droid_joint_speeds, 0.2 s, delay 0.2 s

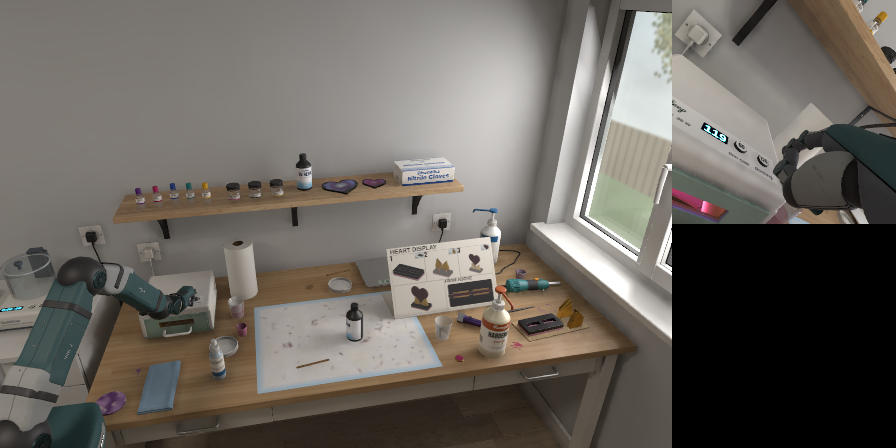R joints -70 46 96 -23 0, 288 666 138, 14 38 -92, 32 86 40, 0, tips 32 78 94, 29 110 121, 5 40 64. Torso joints 611. Base. Camera 597 -737 1121, 13 89 -45, 99 -15 -2

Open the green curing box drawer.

[-0.11, -0.15, 0.54, -0.27, 0.00, 1.00, 0.000, 0.000, 0.000, 0.000, 0.000, 0.000, 0.000, 0.000, 0.000, 0.000, 0.000, 0.000, 0.00]
